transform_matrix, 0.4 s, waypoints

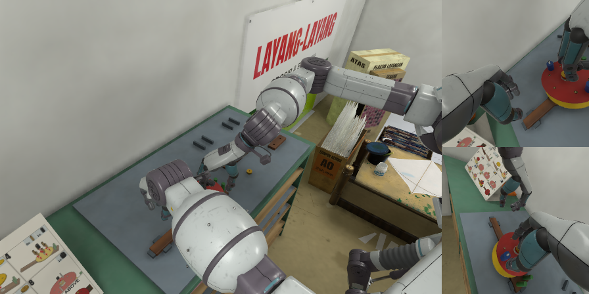R 715 221 1013, 0 0 -100, 90 43 0, 46, tips 21 20 155, 32 99 158, 9 73 146. L 833 374 1002, -1 0 -100, -89 45 1, 34, tips 21 -31 153, 34 -85 154, 9 -86 154. Base. Camera 499 808 1677, 27 -73 -63, -92 -39 7
right matrix: -0.434 0.901 -0.002 0.715 0.901 0.434 0.001 0.221 0.001 -0.001 -1.000 1.013; gripper: 0.046; thumb: 0.021 0.020 0.155; index: 0.032 0.099 0.158; middle: 0.009 0.073 0.146
left matrix: -0.450 -0.893 -0.014 0.833 -0.893 0.450 0.002 0.374 0.005 0.013 -1.000 1.002; gripper: 0.034; thumb: 0.021 -0.031 0.153; index: 0.034 -0.085 0.154; middle: 0.009 -0.086 0.154
base: 0.000 0.000 0.000

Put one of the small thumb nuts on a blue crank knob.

right gripper: 0.085; thumb: 0.021 -0.014 0.152; index: 0.022 0.129 0.153; middle: 0.009 0.053 0.097
left matrix: -0.450 -0.893 -0.014 0.833 -0.893 0.450 0.002 0.374 0.005 0.014 -1.000 1.002
